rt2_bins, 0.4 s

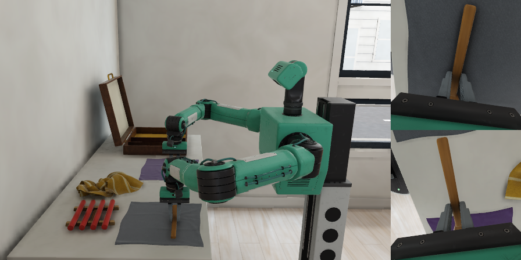R 534 -160 105, 1 1 -100, 100 0 1, 17. L 520 155 19, 1 -1 -100, 100 1 1, 17. Base. Camera 465 1367 686, -2 -97 -25, -100 1 2

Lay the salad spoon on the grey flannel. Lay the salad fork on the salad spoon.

0 128 128 128 128 128 128 227 128 128 128 128 128 128 174 128 128 128
